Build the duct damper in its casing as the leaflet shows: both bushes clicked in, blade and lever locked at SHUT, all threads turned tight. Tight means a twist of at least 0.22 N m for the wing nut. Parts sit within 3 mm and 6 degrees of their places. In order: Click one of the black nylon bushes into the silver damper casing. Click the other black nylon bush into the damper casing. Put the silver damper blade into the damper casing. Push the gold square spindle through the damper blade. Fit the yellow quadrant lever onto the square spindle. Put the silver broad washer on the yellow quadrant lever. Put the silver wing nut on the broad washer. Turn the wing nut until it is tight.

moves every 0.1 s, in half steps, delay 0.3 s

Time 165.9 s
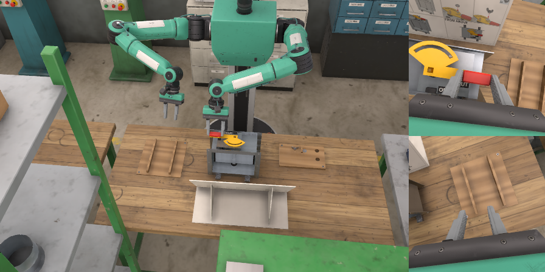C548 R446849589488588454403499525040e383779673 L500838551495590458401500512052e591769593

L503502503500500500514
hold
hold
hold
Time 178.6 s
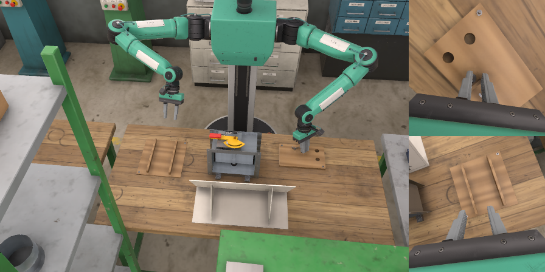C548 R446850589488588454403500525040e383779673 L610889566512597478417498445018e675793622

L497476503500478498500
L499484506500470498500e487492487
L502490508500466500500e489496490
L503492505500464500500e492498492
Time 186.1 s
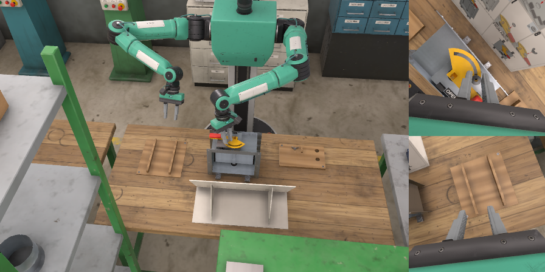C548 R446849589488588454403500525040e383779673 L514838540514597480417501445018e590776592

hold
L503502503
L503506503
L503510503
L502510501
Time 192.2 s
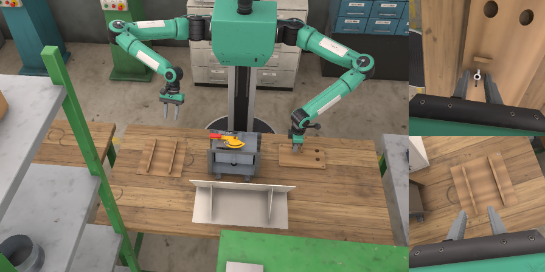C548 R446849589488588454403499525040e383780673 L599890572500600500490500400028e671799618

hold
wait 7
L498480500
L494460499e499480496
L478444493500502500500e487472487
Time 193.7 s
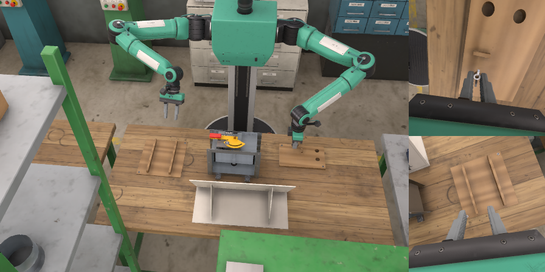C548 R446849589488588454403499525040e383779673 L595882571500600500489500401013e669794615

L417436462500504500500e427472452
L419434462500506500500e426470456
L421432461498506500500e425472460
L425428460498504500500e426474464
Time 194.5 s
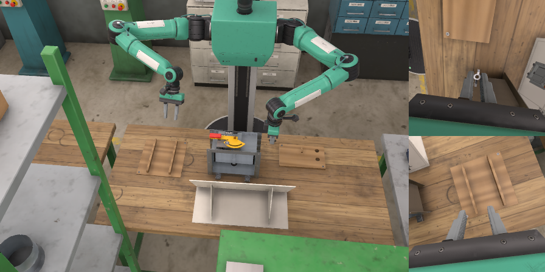C548 R446849589488588454403499525040e383779673 L562854554500600500483500401013e640782598

L409444472498504500500
L404454478498504500500
L399462483500506500500
L403476490500506500500
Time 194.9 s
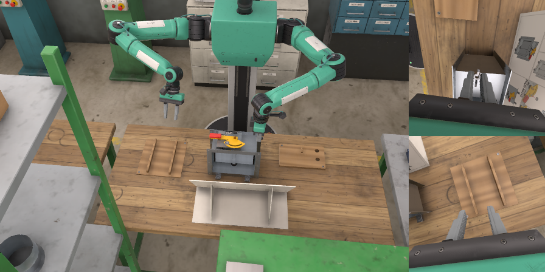C548 R446849589488588454403499525040e383779673 L544840546500600500479500402013e622777593

L412484494
L432494498498504500500
L449500500499506502500
L469506501499504502500
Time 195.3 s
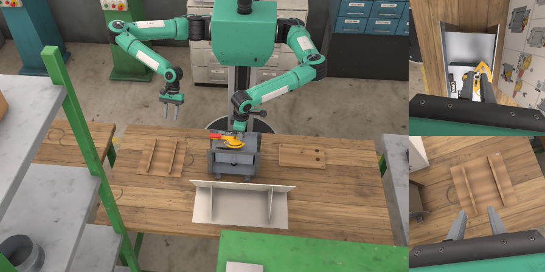C548 R446850589488588454403500525040e383779673 L523834543500600501475501403013e600776591

L486506501
L496504501
L500500502500502500500
hold
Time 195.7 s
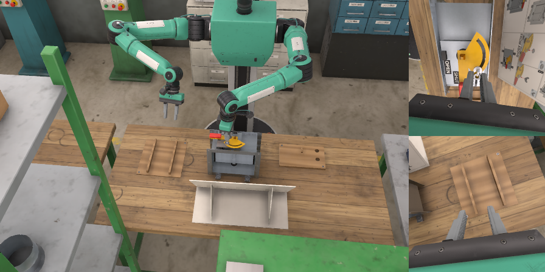C548 R446849589488588454403500525040e383779673 L513834542500600500473500404013e592777591

hold
hold
hold
L505498503
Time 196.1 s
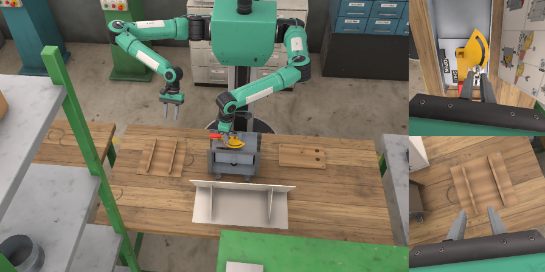C548 R446849589488588454403500525040e383779673 L512834542500600500472500404013e592778591

hold
L505498503
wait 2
L502500501
L504504501
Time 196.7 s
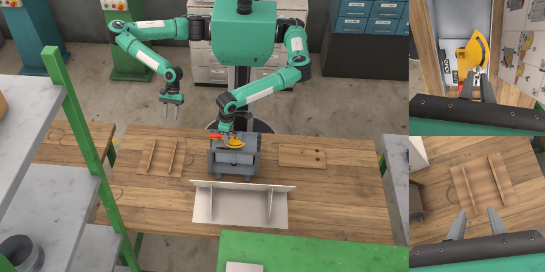C548 R446849589488588454403500525040e383779673 L512835542500600500472500404013e592778591

L504508501
L504510501
L502514501
L502514501
L503512503
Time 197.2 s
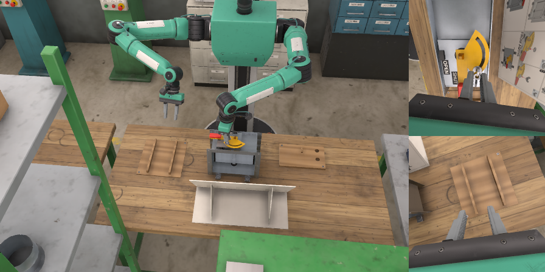C548 R446849589488588454403500525040e383779673 L513836542500600500472500404013e592779591

L503512503
hold
L505502503
hold
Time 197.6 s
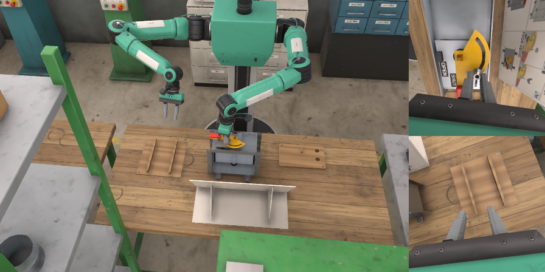C548 R446849589488588454403500525040e383779673 L512839542500600500472500404013e592780591

hold
L505502503500524500500
L505502503500550500500
L505502503500572500500
L505502503500586500500
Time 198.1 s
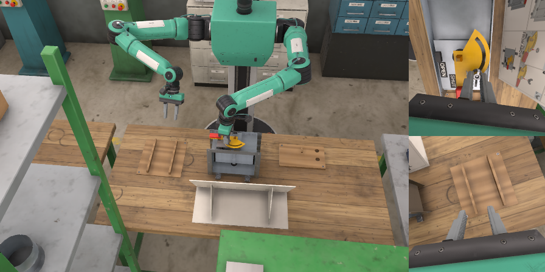C548 R446849589488588454403500525040e383779673 L512839542500600500466500406013e592780591

L505502503500594500500
L505500503500598500500
L504500501500598500500
L504500501500596500500
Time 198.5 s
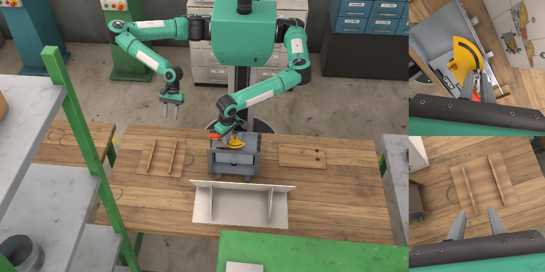C548 R446849589488588454403500525040e383779673 L513839542500600500419500441013e593782590

L504500501500596500500
L504500501500596500500
L502500501500598500500
L502500501500596500500
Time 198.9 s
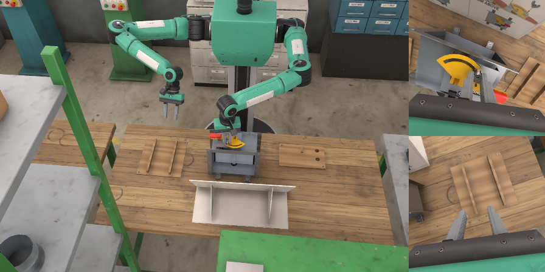C548 R446849589488588454403500525040e383779673 L513839542500600500400500507013e593783590

L502500501500582500500
L502500501500562500500
L502500501500536500500
L500500502500514500531
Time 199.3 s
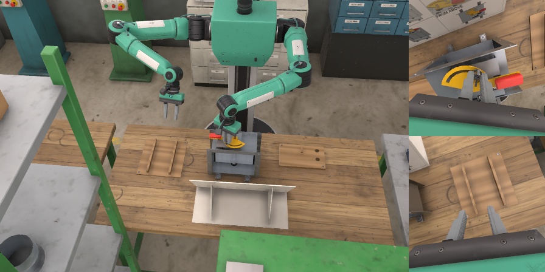C548 R446849589488588454403500525040e383779673 L513839542500600500426500567013e593785590

hold
hold
hold
hold
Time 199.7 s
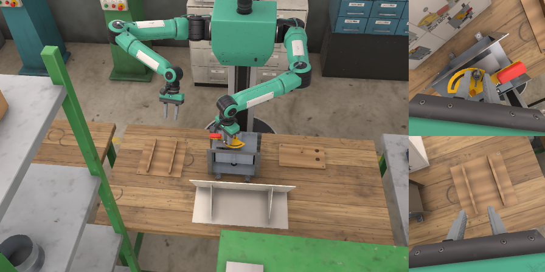C548 R446850589488588454403500525040e383779673 L513840542500600500438500578044e593785590

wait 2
L518494506499500502500
L533492509
L539494501499500502500
L535498492
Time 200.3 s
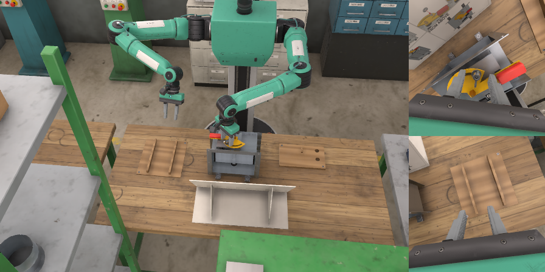C548 R446850589488588454403500525040e383779673 L514839542500600500438500578044e594785590

L527500483
L518498479
L510498475
L504498472
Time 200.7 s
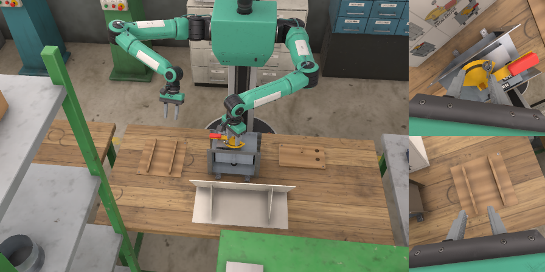C548 R446849589488588454403499525040e383779673 L521839541499600499438500578044e601785590

L494498475
L485498479
L477498483
L476498485
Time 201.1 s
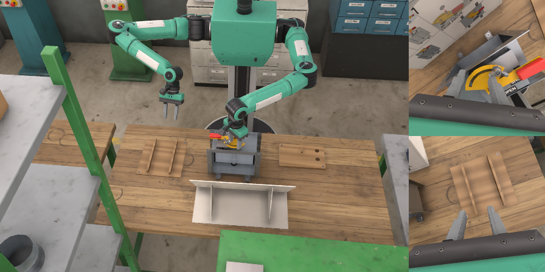C548 R446849589488588454403499525040e383779673 L521839535499600500438499578044e597785590

L474498494
L474496504
L479496515
L483496523
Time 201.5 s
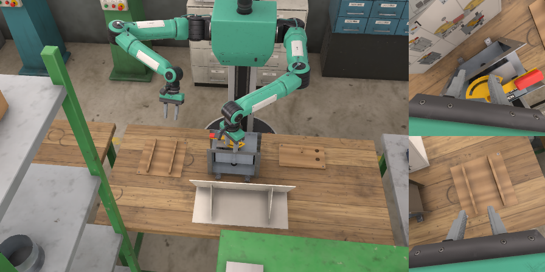C548 R446850589488588454403500525040e383779673 L516839532499600500438500578043e590786590

L488498529
L497498531
L511498528
L522498525
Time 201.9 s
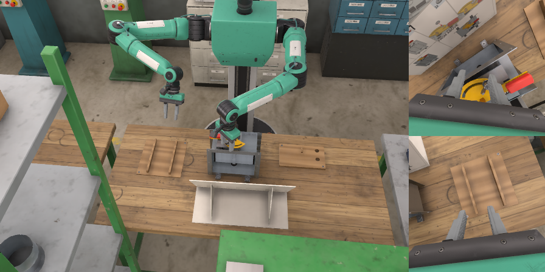C548 R446849589488588454403499525040e383779673 L512839535499600499438500578043e588785590

L528498522
L529498520
L530498513
L530498503
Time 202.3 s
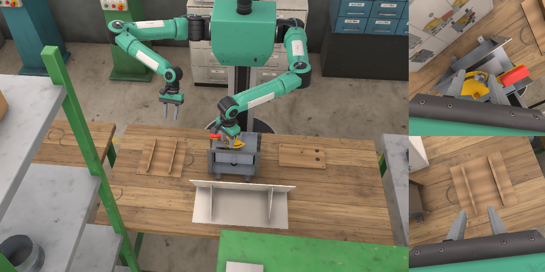C548 R446849589488588454403500525040e383779673 L515839540499600499438500578044e595785590

L526498490
L522498480
L515498476
L506498474
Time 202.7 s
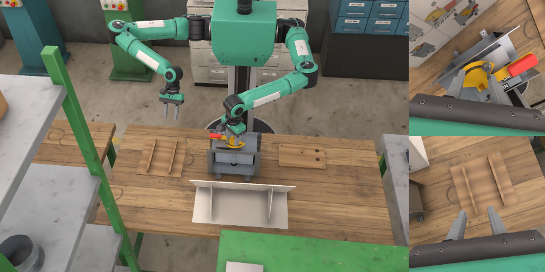C548 R446849589488588454403500525040e383779673 L520839541499600499438500578044e600785590

L494498475
L485498479
L477498483
L475498483
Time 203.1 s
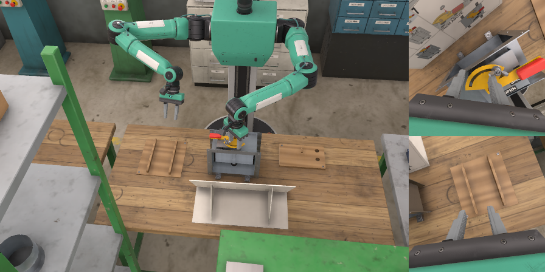C548 R446849589488588454403499525040e383779673 L521839535499600500438499578044e598785590

L473498492
L474498504
L477498516
L483496523
